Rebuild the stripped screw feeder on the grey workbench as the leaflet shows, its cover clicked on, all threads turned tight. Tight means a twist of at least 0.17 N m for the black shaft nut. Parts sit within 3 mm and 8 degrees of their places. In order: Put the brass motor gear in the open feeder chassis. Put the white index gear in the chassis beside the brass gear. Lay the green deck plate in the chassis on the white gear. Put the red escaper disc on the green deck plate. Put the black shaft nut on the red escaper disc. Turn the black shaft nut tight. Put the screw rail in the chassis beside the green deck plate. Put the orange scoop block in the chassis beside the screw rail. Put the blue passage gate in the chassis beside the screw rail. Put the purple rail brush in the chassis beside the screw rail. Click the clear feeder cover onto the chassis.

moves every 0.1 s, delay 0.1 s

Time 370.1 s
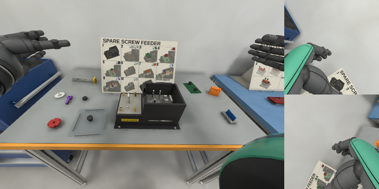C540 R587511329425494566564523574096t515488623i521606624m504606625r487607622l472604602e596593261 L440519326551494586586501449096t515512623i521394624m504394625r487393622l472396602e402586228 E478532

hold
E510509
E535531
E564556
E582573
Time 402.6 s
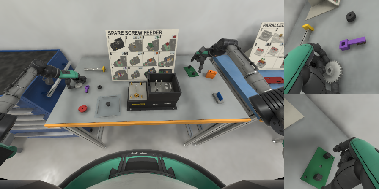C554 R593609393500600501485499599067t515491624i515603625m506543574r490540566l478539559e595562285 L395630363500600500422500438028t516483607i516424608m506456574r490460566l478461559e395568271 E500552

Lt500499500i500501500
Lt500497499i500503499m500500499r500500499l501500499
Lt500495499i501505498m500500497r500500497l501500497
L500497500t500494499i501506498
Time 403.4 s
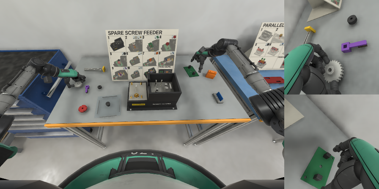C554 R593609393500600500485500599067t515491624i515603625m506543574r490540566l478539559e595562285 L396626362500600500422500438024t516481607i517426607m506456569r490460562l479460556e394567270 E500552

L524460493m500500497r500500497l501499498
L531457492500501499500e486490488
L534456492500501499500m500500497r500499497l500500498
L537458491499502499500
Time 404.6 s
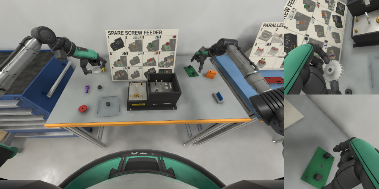C554 R593609393500600501485499599067t515491624i515603625m506543574r490540566l478539559e595562285 L448588349500600500418500443025t517480607i517426607m506455563r490458556l478458551e389563268 E500552

L556501486500503499500
L555503486
L555504486500502500500
L554506486500502500500
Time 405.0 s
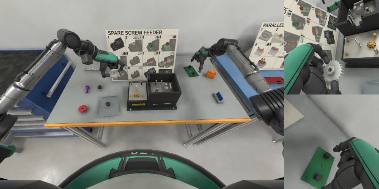C554 R593609393500600501485500599067t515491624i515603625m506543574r490540566l478539559e595562285 L468588344500600500416500446025t517480607i517426607m506455563r490458556l478458551e395567272 E500552

L554508486500503500500
L548510488
L538512491
L524513494501501499500
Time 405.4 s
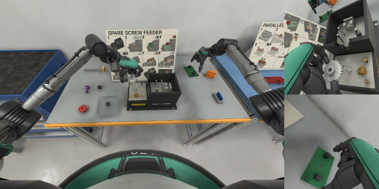C554 R593609393500600501485499599067t515491624i515603625m506543574r490540566l478539559e595562285 L489592339499600499414499448025t517480607i517426607m506455563r490458556l478458551e405571279 E500552

L511512497
L503508498
hold
hold
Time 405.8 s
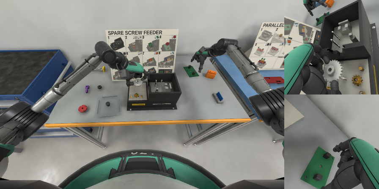C554 R593609393500600501485499599067t515491624i515603625m506543574r490540566l478539559e595562285 L494596338500600500414500449025t517480607i517426607m506455563r490458556l478458551e409574279 E500552

L500500500
hold
L498500501499499500500
L496500501498499501500
L495500502498498501500
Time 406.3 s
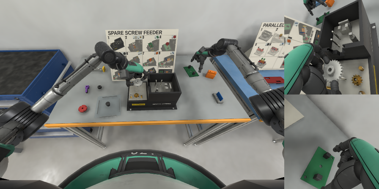C554 R593609393500600501485499599067t515491624i515603625m506543574r490540566l478539559e595562285 L494597338500600499414500448025t517480607i517426607m506455563r490458556l478458551e409574279 E500552

L495500502498498501500
L495500501499498501500
hold
hold
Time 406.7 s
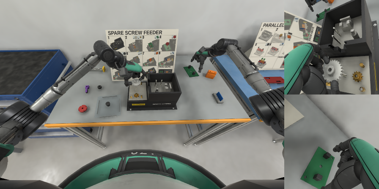C554 R593609393500600501485499599067t515491624i515603625m506543574r490540566l478539559e595562285 L492597338499600497416497446025t517480607i517426607m506455563r490458556l478458551e408574279 E500552

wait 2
L501501499
L501503499
L500505500
L500505500
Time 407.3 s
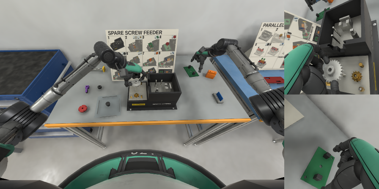C554 R593609393500600501485499599067t515491624i515603625m506543574r490540566l478539559e595562285 L492598338499600497416497446025t517480607i517426607m506455563r490458556l478458551e408574279 E500552

L500505500
L500505500
L500506500
L500506499
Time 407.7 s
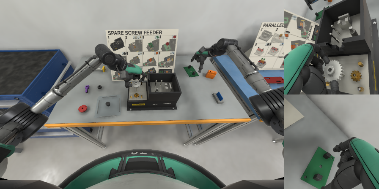C554 R593609393500600501485499599067t515491624i515603625m506543574r490540566l478539559e595562285 L492600338499600497416497446025t517480607i517426607m506455563r490458556l478458551e408575278 E500552

L500506499
L500505500
L499505500
L500505500
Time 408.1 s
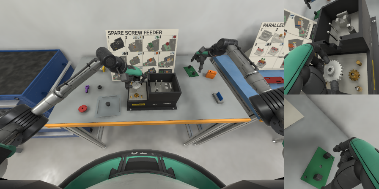C554 R593609393500600501485499599067t515491624i515603625m506543574r490540566l478539559e595562285 L492602338499600497416497446025t517480607i517426607m506455563r490458556l478458551e408575278 E500552

L500506500
L500505500
L500505500
L500505500
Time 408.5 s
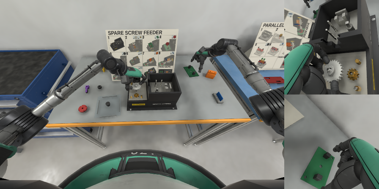C554 R593609393500600501485499599067t515491624i515603625m506543574r490540566l478539559e595562285 L492605338499600497416497446025t517480607i517426607m506455563r490458556l478458551e408576277 E500552

L500506500
L500506499
L500505499
L500505500
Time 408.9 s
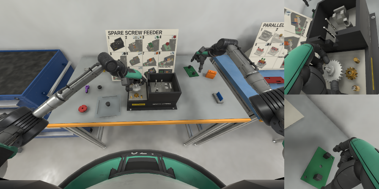C554 R593609393500600501485499599067t515491624i515603625m506543574r490540566l478539559e595562285 L492607338499600497416497446025t517480607i517426607m506455563r490458556l478458551e408577276 E500552

L500505500
L500505500
L500506500
L500506500
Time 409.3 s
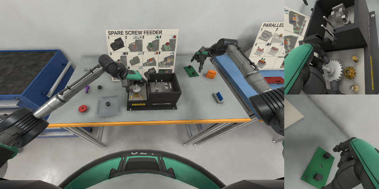C554 R593609393500600501485499599067t515491624i515603625m506543574r490540566l478539559e595562285 L492610338499600497416497446025t517480607i517426607m506455563r490458556l478458551e408578275 E500552

L500505500
L500505500
L500504500
L500502500
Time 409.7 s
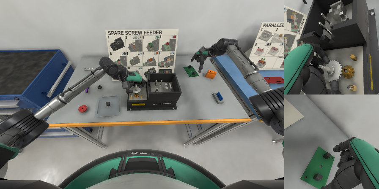C554 R593609393500600501485499599067t515491624i515603625m506543574r490540566l478539559e595562285 L492612338499600497416497446025t517480607i517426607m506455563r490458556l478458551e408578275 E500552

L500501500
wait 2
R500501505 Lt500497499i500503500
R501503510 Lt500500501i500501500
R500507513499501500500 Lt499501500i500499500
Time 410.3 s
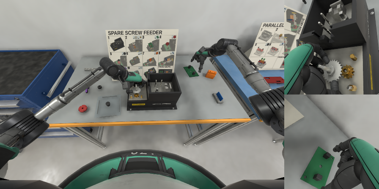C553 R593609393500600501485499599067t515491624i515603625m506543574r490540566l478539559e594562286 L492612338499600497416497446025t517481607i517426607m506455563r490458556l478458551e408578275 E500552

R501510513 Lt498502500i500498500
R500514509 Lt498502500i500497500
R500517504501500499500 L500499499t500502501
R500518501 L500494499t501502501i500497501
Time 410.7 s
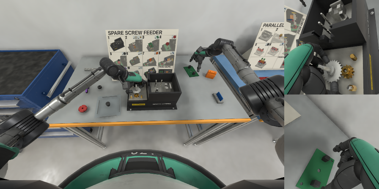C554 R593615398500600499485501599067t515491624i515603625m506543574r490540566l478539559e587559292 L492612338499600497416498446028t515483607i517425606m506455563r490458556l478458551e408578275 E500552

R501517500 L500488500
R500513500 L500480500m500501504r500500503l500502503
R500509500 L499476499501501499500t500500499i499499500m500501506r500501504
L497475498503502499500m500500506r500502507l501502506
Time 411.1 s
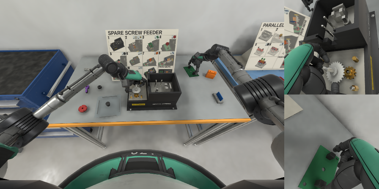C554 R594621398500600500485500599067t515491624i515603625m506543574r490540566l478539559e584559293 L492607338499600498416498446030t516484608i517422607m506456565r490458557l478459552e408576276 E500552

L493478497505503499500m500500506l500500504
L488483495510505498500m500500505r500500504l500500502
L483488493513507497500m500501504r500500502l500500502e473493480
L480491491515507497500r500500502e469491474
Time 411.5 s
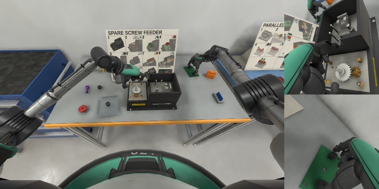C554 R593622398500600500485500599067t515491624i515603625m506543574r490540566l478539559e584559293 L489599337501600506413504450030t516484607i516422607m506456572r490460563l478460557e404575274 E500552

L479493491516508497500m500500501r500500502
L477493491517509497500m500500501l501500501
R500500500 L475494490516510499500r500500501
L473494489515510501500
